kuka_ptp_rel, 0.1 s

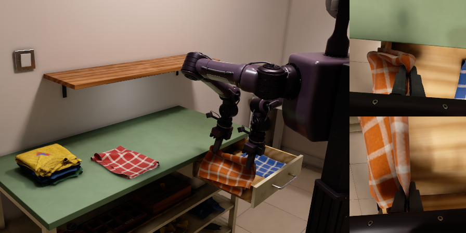R joints 73 -7 -107 90 -70 -22 154, 314 130 784, 9 9 -99, 54 -84 -3, 4. L joints 94 40 -124 104 -62 -16 4, 466 228 805, 15 14 -98, 54 -84 -4, 6. Torso joints 727. Base. Camera -951 829 1492, 91 -25 -33, -25 -97 4

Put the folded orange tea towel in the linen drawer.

R: PTP_REL {A1 -0.01, A2 0.07, A3 -0.03, A4 -0.03, A5 0.07, A6 0.00, A7 -0.11}
R: GRIP(0.8)
L: PTP_REL {A1 -0.03, A2 -0.12, A3 0.06, A4 -0.03, A5 -0.05, A6 0.01, A7 0.10}
L: GRIP(7.2)
